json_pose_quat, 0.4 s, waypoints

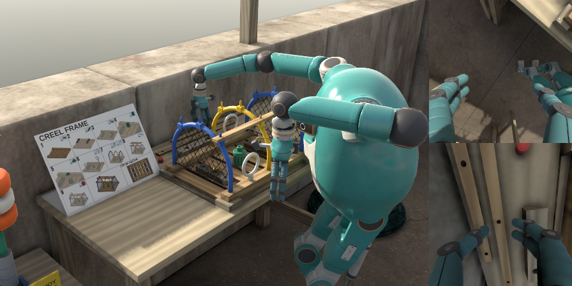R 580 -435 60, 0 0 -100, -71 70 0, 38, tips 0 -28 145, 12 27 147, -12 27 147. L 269 413 265, 0 1 -100, -16 -99 -1, 110, tips 0 65 145, 12 -63 146, -12 -63 147. Base. Camera 365 1564 955, 7 -89 -44, -100 -7 0
{"right": {"position": [0.580, -0.435, 0.060], "rotation": [0.001, -0.385, 0.923, 0.002], "gripper": 0.038, "thumb": [0.000, -0.028, 0.145], "index": [0.012, 0.027, 0.147], "middle": [-0.012, 0.027, 0.147]}, "left": {"position": [0.269, 0.413, 0.265], "rotation": [0.006, -0.997, 0.078, 0.000], "gripper": 0.110, "thumb": [0.000, 0.065, 0.145], "index": [0.012, -0.063, 0.146], "middle": [-0.012, -0.063, 0.147]}, "base": [0.000, 0.000, 0.000]}

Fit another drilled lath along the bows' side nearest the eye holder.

{"right": {"position": [0.581, -0.435, 0.060], "rotation": [0.002, -0.385, 0.923, 0.002], "middle": [-0.012, 0.028, 0.147]}, "left": {"position": [0.269, 0.414, 0.265], "rotation": [0.006, -0.997, 0.079, 0.001], "thumb": [0.000, 0.065, 0.146], "middle": [-0.012, -0.063, 0.146]}, "base": [-0.010, -0.021, 0.077]}
